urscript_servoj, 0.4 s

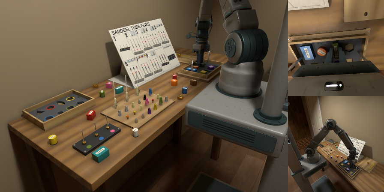R joints 41 39 -10 110 11 32 -57, 376 -364 36, 0 0 -100, -3 -100 0, 16. Torso joints 561. Base. Camera -131 835 480, 54 -71 -46, -80 -60 -3
servoj([0.7213, 0.6739, -0.1692, 1.9195, 0.1944, 0.5612, -0.9883])
rq_move(218)
set_torso([0.561])
set_base([0.000, 0.000, 0.0000])

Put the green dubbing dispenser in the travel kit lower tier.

servoj([0.7239, 0.6852, -0.1660, 1.9182, 0.1964, 0.5516, -0.9900])
rq_move(254)
set_base([0.000, 0.000, 0.0003])
